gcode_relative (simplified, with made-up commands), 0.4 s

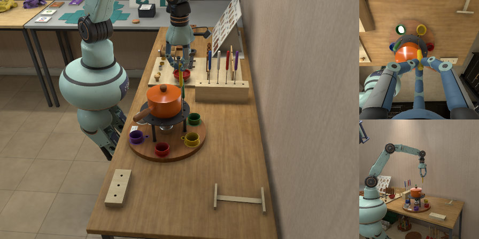R 397 -357 356, -1 -2 -100, -50 -87 2, 6, tips 0 -8 145, 11 7 146, -10 6 146. Base. Camera 494 -1322 882, -9 78 -62, 100 9 -3

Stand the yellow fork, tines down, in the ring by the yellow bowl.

G91 G1 X3.0 Y4.8 Z-30.1 A-1.2 B0.6 C0.0 S18.5
M100 (thumb) 0.0 -1.4 1.4
M100 (index) -0.9 0.5 -0.5
M100 (middle) 0.7 0.9 0.0
